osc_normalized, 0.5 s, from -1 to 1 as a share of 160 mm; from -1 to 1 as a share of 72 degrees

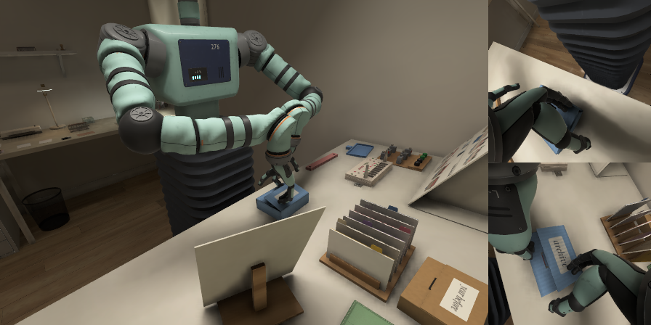R 374 -30 75, -58 -16 -80, 71 38 -59, 59, tips 12 3 104, 18 74 105, 3 75 105. L 338 93 62, 15 42 -90, 26 86 45, 60, tips 13 -3 104, 18 -76 105, 3 -75 105. Base. Camera 749 -455 422, -69 60 -41, 68 73 -6

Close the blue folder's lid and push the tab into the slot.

[0.005, 0.000, -0.015, 0.000, 0.000, 0.000, -0.50, 0.000, 0.000, 0.000, 0.000, 0.000, 0.000, 0.000, 0.006, -0.001, -0.005, 0.001, 0.000, 0.000, 0.000, 0.000, -0.56, 0.000, 0.000, 0.000, 0.000, 0.000, 0.000, 0.000, 0.000, 0.000, 0.000, 0.000, 0.000]
